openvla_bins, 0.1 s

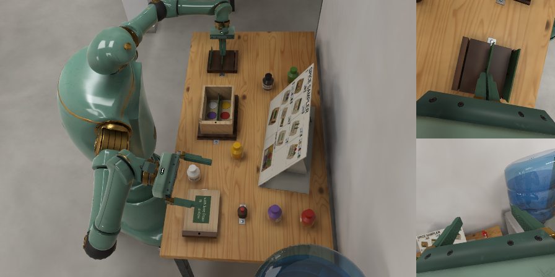R -13 115 1046, 98 19 -2, -18 87 -45, 110. L 69 -406 1908, 4 83 56, -99 -2 10, 2. Base. Camera 2264, -8 -55 -83

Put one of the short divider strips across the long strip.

128 128 128 128 128 128 255 128 125 123 128 128 128 0 128 128 128
